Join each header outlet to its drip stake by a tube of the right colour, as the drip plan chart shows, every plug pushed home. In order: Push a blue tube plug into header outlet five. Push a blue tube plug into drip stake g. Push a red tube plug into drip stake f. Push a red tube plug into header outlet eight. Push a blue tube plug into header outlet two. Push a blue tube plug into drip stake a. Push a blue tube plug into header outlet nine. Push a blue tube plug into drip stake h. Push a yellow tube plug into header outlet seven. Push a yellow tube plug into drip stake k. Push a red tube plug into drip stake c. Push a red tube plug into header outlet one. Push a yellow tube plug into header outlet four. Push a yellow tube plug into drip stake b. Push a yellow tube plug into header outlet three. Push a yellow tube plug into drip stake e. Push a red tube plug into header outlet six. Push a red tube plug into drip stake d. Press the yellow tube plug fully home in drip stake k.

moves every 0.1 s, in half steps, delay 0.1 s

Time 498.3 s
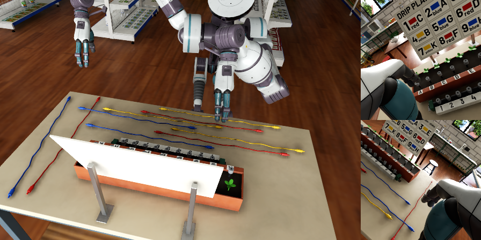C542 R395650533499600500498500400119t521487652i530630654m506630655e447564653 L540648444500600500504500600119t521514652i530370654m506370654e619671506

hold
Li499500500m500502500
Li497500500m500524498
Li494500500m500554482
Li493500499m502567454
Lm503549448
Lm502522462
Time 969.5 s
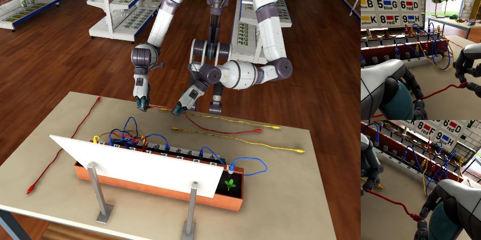C542 R464701501510599498480500402000t524545632i527570635m509556578e459692633 L499699494449585515529500596000t525454633i528434636m509444579e639674558

hold
hold
hold
hold
Ri503487492
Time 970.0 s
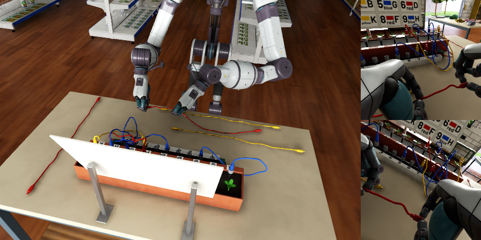C542 R464701501510599498480500402000t524545632i527570635m509556578e459692633 L499699494449585515529500596000t525454634i528434636m509444579e639674558

hold
hold
hold
hold
R503500500
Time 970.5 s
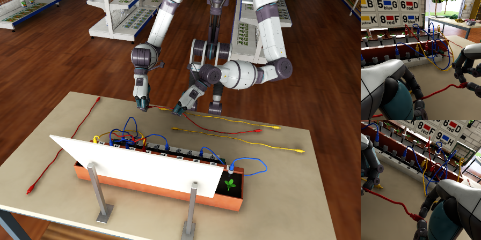C542 R464701501510599498480500402000t525545632i529570635m509556578e459692633 L499699494449585515529500596000t525455634i528434636m509444579e639673558

R506500500 Lt500496497i500503497m500501503
R508500500 Lt500504499i499492499m500502509
R510500498 Lt500510500i498485500m500501509
R510500498 L503494500t500511501i498485501m500500508
R507500498 L507488498m500500507
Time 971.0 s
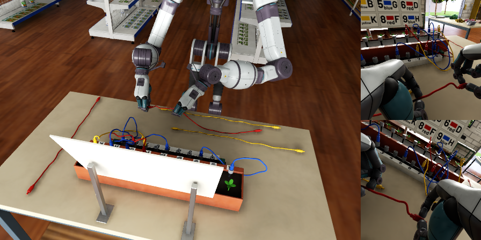C542 R465702501510600498480500402000t525545632i529570635m509556578e460692632 L500699494449585515529500596001t525458633i527427635m509446586e640673558

R506500500 L511480497t499503500i499497500
L517474497499502499500
L523468499496506496500
R500498500501500499500 L526462505491510492500
R501492499500500494500t502511495 L529458511486514489500t501500500
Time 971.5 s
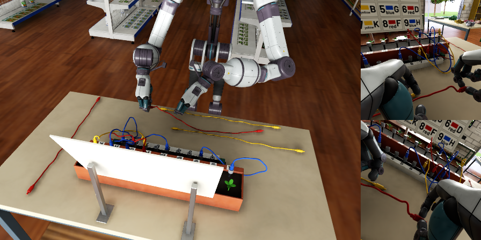C542 R467702501510599498480500402000t525545632i529570635m509556578e461692632 L503693494451586515531501595013t523465633i526418635m509446593e643671557

R501486499500498489500 L530454515481520485500
R503478500498496479500 L532454519478524482500
R506468500498496470500 L534452519478524482500e539452471
R506462500498496465500 L534454519480522481500e538450472
R506460500498494462500 L534454519478522482500
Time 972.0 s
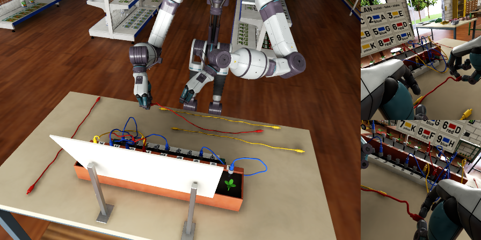C542 R468697501524597497482502402000t525545632i529570635m509556578e461692631 L512682498465593506548512587013t524465633i526418635m509446593e652661551

R506458500498494462500 L533454520478524482500
R507460498498494462500 L534456522480524481500
R511460497498494462500 L533452520480524481500
R517464497498496462500 L532454519480524481500
R527464495498496462500 L523454516478524482500
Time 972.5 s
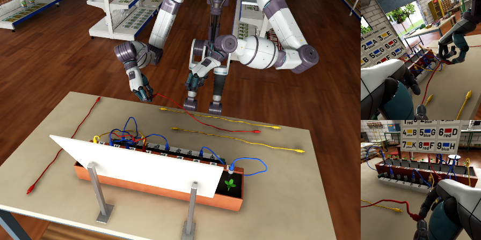C542 R472685500556583497489505401000t525545632i529570635m509556578e463692626 L522670503481598491567519571013t524465633i526418635m509446593e661649546

R534464494498494462500 L510454515478524482500
R535464492498494462500 L493452513478522482500
R538466492496494460500e510502493 L478452509480522481500e471460455
R538468492496494460500e507502496 L470452508480524481500
R537468493499494460500e507502498 L466450506478524482500
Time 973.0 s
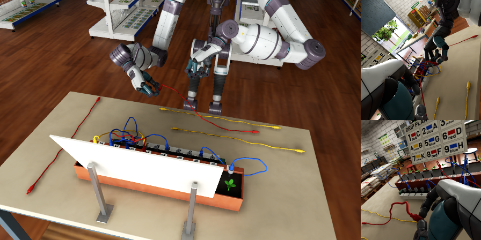C542 R482674499581558499495505400000t525545632i529570635m509556578e469693622 L524657506494596473584520551013t524465633i526418635m509446593e661639538

R539466493499494460500e506502500 L466450509478522482500
R542466493498496462500e500502506 L469452509478522482500
R542470493496496460500e507504507 L468452508478524482500
R541468492496496460500e509504505 L468452508478524482500
R539470491498496462500e507504504 L469452506478522482500
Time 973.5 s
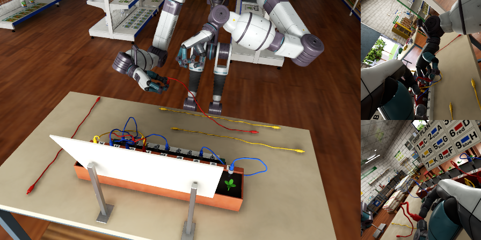C542 R493664497596527503502503400000t525545632i529570635m509556578e470693622 L516644507502589454595512528013t524465633i526418635m509446593e649628527

R537474493499496466500e506504506 L469456506478522482500
R528480496499496475500e504502504 L466464501481520485500
R518486495497498483500e503500503 L462474497484516488500
R508496497t503511496e502502504 L459496488491510492500
R503500500500500497500 L457510484496506496500
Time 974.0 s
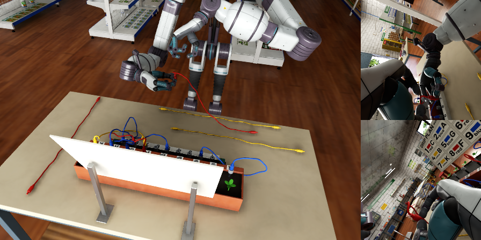C542 R502656496600501507507500400000t525545632i529570635m509556578e471694623 L507633507504578437600501508013t524465633i526418635m509446593e638617519

L466514484
L478510488
L491506495
L499502499
L500498500
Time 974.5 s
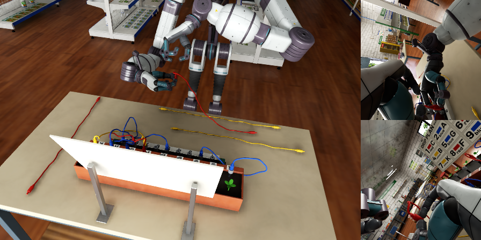C542 R502656495600500507507500400000t526545633i529570635m509556578e471694623 L499636504504577436600499506013t524465633i526418635m509446593e631618518

hold
hold
hold
hold
hold
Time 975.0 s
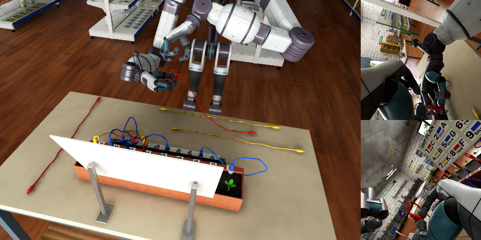C542 R502656496600500507507500400000t526545633i529570635m509556578e471694623 L499635504504577436600499506013t524465633i526418635m509446593e631618518

hold
hold
hold
hold
hold
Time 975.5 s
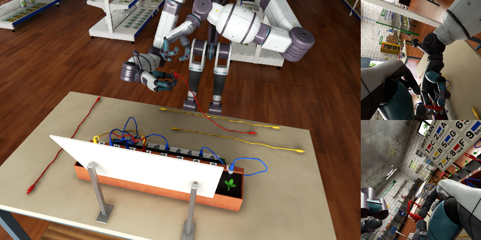C542 R502656496600500507507500400000t526545633i529570635m509556578e471694623 L499635504504577436600499506013t524465633i526418635m509446593e631618518

hold
hold
hold
hold
hold
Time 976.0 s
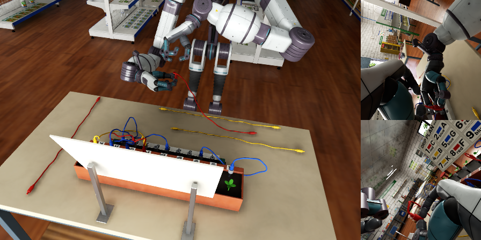C542 R502656496600500507507500400000t526545633i529570635m509556578e471694623 L499635504504577436600499506013t524465633i526418635m509446593e631618518

hold
hold
hold
hold
hold
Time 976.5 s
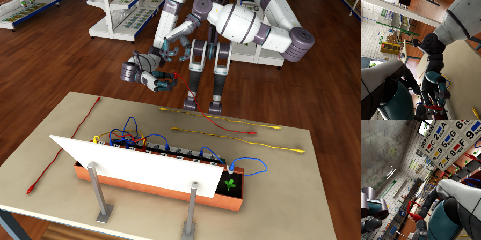C542 R502656496600500507507500400000t526545633i529570635m509556578e471694623 L499635504504577436600499506013t524465633i526418635m509446593e631618518

L500508494
L501518484
L502530474
L502536472
L502532474
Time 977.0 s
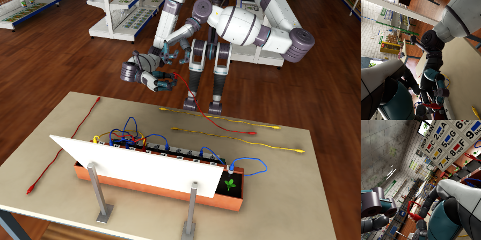C542 R502656496600500507507500400000t526545633i529570635m509556578e471694623 L499639501504577436600499506013t524465633i526418635m509446593e633620519

L501524482
L501512490
hold
hold
hold
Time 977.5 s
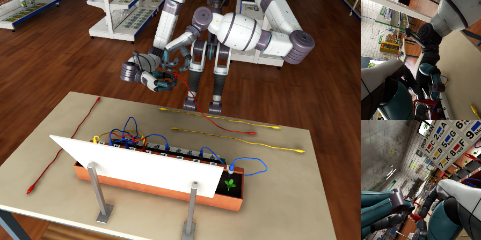C542 R502656496600500507507500400000t526545633i529570635m509556578e471694623 L499644496504577436600499506013t524465633i526418635m509446593e634622520

L500508497497500500500
L498516493494500503500
L498528490493500504500
L498532490490502504500
L498528490492502503500e510516510
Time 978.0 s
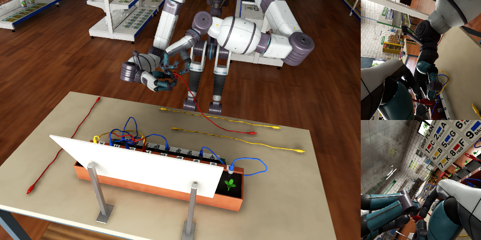C542 R502656496600500507507500400000t526545633i529570635m509556578e471694623 L499648495503574433600501506013t524465633i526418635m509446593e635625521

L498522493494500503500e507510507
L498512496496500502500
L500508500
hold
Lm500499501
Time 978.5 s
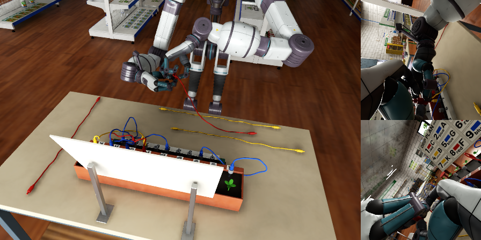C542 R502657496600500507507500400000t526545633i529570635m509556578e471694623 L499652493501571430600503505013t524465633i526418635m509446592e637628523

hold
hold
hold
Lt500499500i500501500
Lt500496500i501505500
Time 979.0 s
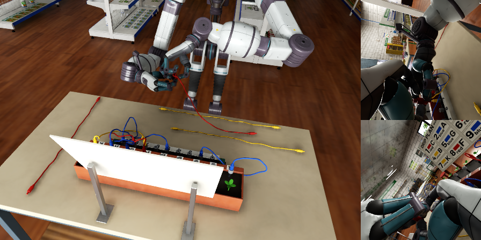C542 R502657496600500507507500400000t526544633i529570635m509556578e471694623 L499651493501571430600503505013t524465633i526418635m509445593e637628523

Lt500495500
Li501505500
Rt503512494 Li501505500
Lt500504500i500505500
Lt500504500i500505500m500501500
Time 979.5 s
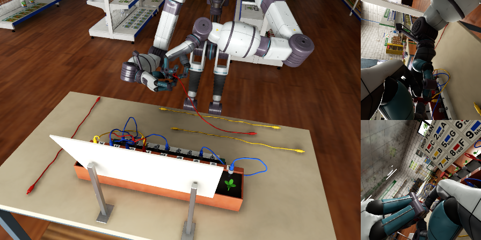C542 R502657496600500507507500400000t526544633i529570635m509556578e471694623 L499651493501571430600503505005t524461633i527425636m509445593e637628523

Li500505500
Li501505500
Li501505500m500500501
Li500502500
Lt500496499i500503498m499500500
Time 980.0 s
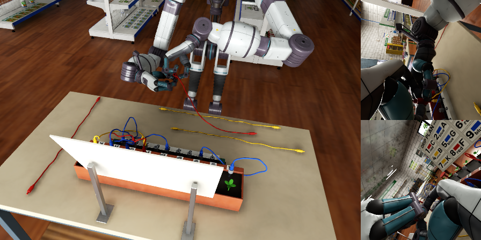C542 R502657496600500507507500400000t526544633i529570635m509556578e471694623 L499651493501571430600503505005t524465633i528432636m509446592e637628523

Lt500490497i501508495m500500497
Lt501485494i503513492m500500496
Lt502484494i503515492m500500496
Lm500500496
Lm500500496
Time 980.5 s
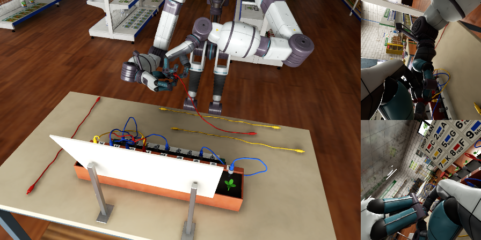C542 R503656496600500507507500400000t526544633i529570635m509556578e471694623 L499651493501571430600503505001t524461633i529434635m508445588e637628523

Lt501484494i502515492m500500496
Lt502484493m500500496
hold
Lm500500496
hold
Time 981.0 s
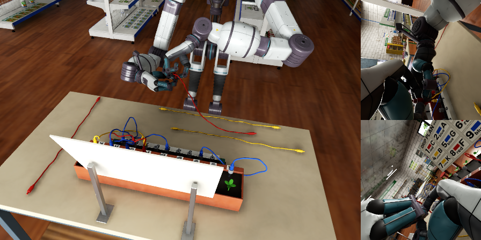C542 R502656496600500507507500400000t526544633i529570635m509556578e471694623 L499652493501571430600503505000t524460633i528434636m508445582e636628523

hold
Lm500499499
hold
hold
Rt502508497i500492496
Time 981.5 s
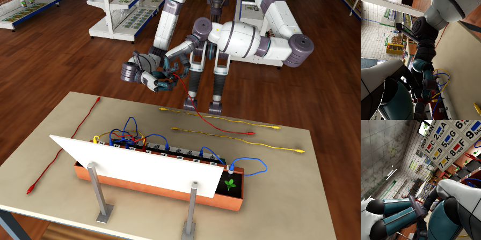C542 R502656496600500507507500400000t526544633i529570635m509556578e471694623 L499651493501571430600503505001t524460633i528434636m508444579e637628523

Rt500501499i500499499
Rt500499500i500501500
hold
Rt501499500i501501500
Ri500501500
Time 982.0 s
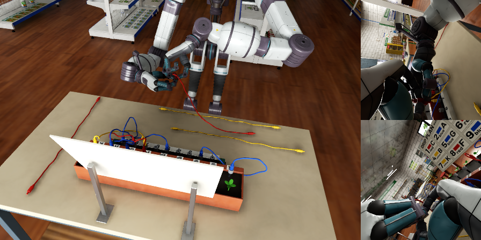C542 R502656496600500507507500400001t525542634i529571635m509556578e471694623 L499652493501571430600503505001t523460633i529434636m508444579e637628523

Rt501496500i500504500
Rt500491501i499510500m500499506
Rt499490499i497510499m500499507
Rt499493499i498506500m500500507
Rt499500499i498501500m500500507
Rm500500506
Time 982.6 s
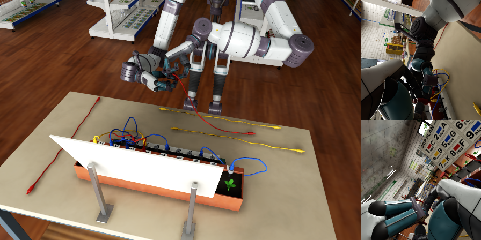C542 R502656496600500507507500400015t525533633i527582635m509555585e471694623 L499652493501571430600503505001t523460633i529434636m508444579e637628523

Rm500499506
hold
R499500499 L500498500
R494502500 L500492497
R489502500 L503488489500498500500
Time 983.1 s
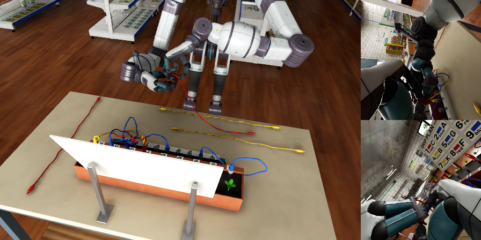C542 R502656495600500507507500400013t524535633i526581635m509554593e471694623 L499652493501571430600503505001t523460633i529434636m508444579e637628523

R482504499 L508488469501494501500
R474504498 L514492444500492503500
R470506496 L521502420500488503500
R472506492 L525512405503486503500
R474508484500502503500 L527516396503484503500e508494500
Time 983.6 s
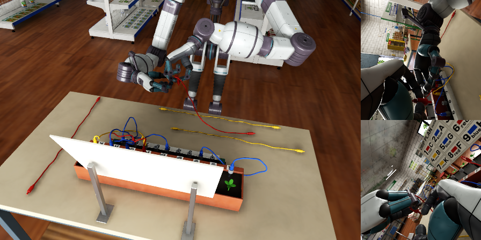C542 R497657495600500507507500400012t524535633i526581635m509554593e468693623 L502650482504571430599505511001t523460633i529434636m508444579e638626522

R475512474500502506500 L527514393500484503500e504494498
R478514465500500508500 L527514393499484504500e499498499
R482516458500500511500 L527516393500484506500e494500497
R483516454500502511500 L527516393502482504500e490498496
R483518454499502513500 L529516395500482503500
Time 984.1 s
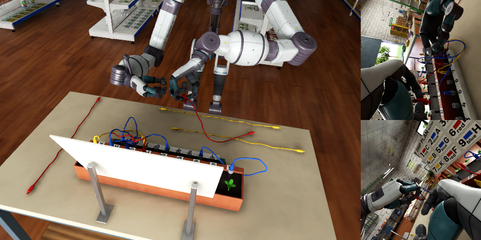C542 R491661488600505506506501400012t524535633i526581635m509554593e464689616 L509654454513573433596507526001t523460633i529434636m508444579e638625522

R483516454499502513500 L526514395500484503500
R483516454499502513500 L526514395500484503500
R483518454500502511500 L526514395499484504500
R483518454500504511500 L526516395499484504500e467492491
R485516452499504513500 L526518398500484503500
